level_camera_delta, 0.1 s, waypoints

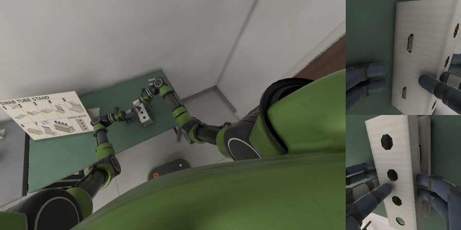R -213 751 425, -37 91 -18, 82 41 40, 34, tips 0 -25 145, 12 26 147, -12 26 147. L -271 795 396, 71 60 36, 54 -80 27, 39, tips 0 28 129, 12 -27 130, -12 -27 130. Base. Camera 832, 0 89 45, 100 0 0

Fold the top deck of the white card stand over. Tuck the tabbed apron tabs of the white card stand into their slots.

R495504497499500501485t500500500i500488498m500485497 L505503502499501501517t500515504i500499501m500498500 B500500500
